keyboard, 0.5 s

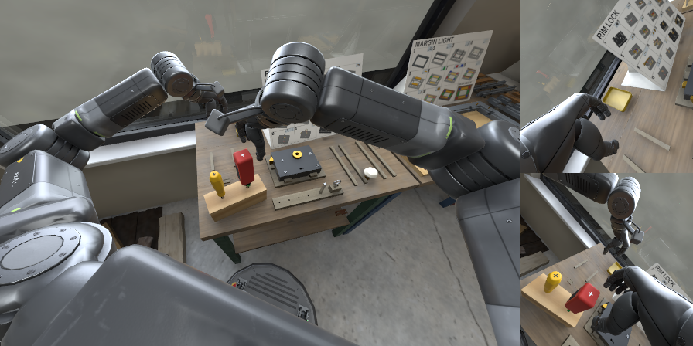R -26 311 302, 0 100 2, -50 -1 86, 58, tips 15 11 124, 21 83 125, 4 84 125, -12 84 122, -28 86 110. L -153 386 507, 0 100 0, -35 0 -94, 46, tips 15 -17 124, 23 -77 125, 6 -77 126, -10 -40 66, -22 -39 59. Base. Head 21 51. Camera 558, -2 81 58, 100 2 0

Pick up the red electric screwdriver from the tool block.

R> a32 s14 e4 x1
